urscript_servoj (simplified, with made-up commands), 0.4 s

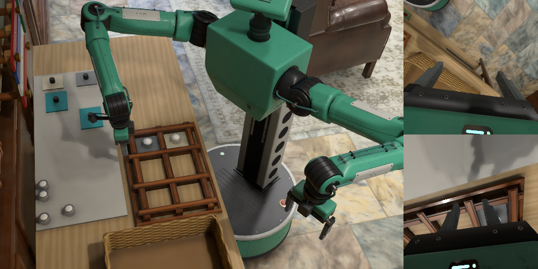R joints 103 37 -111 107 -80 74 102, 547 -147 866, -4 3 -100, -59 -80 0, 46. L joints 3 104 11 107 108 -99 19, 438 538 1059, 0 0 -100, 0 100 0, 110. Torso joints 542. Base. Camera 1190 824 2195, -49 -46 -74, -72 70 5
right: servoj([1.8010, 0.6494, -1.9339, 1.8632, -1.4022, 1.2906, 1.7869])
right: rq_move(148)
left: servoj([0.0583, 1.8175, 0.1905, 1.8593, 1.8812, -1.7312, 0.3301])
left: rq_move(0)
set_torso([0.542])
set_base([0.000, 0.000, 0.0000])

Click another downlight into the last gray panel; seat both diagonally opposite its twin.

right: servoj([1.7808, 0.6341, -1.9306, 1.7035, -1.3691, 1.2894, 1.9637])
set_base([0.000, 0.000, 0.0003])
